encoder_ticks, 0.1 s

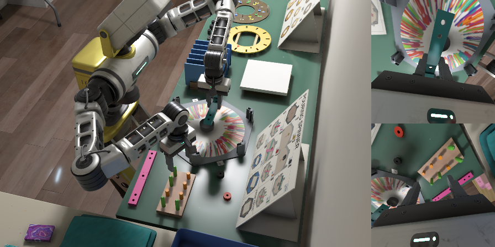R joints 95 61 -83 124 -81 98 -94, 354 -225 154, -1 0 -100, -38 -93 0, 68. L joints 117 32 -113 121 106 -73 -3, 348 97 124, 0 1 -100, -100 -10 0, 28. Torso joints 349. Base. Camera 789 -1035 1227, -32 64 -70, 91 40 -5
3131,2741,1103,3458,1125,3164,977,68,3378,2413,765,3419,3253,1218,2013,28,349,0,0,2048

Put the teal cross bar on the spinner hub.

3130,2741,1103,3458,1125,3164,978,68,3365,2325,774,3411,3254,1253,2112,18,349,0,0,2048
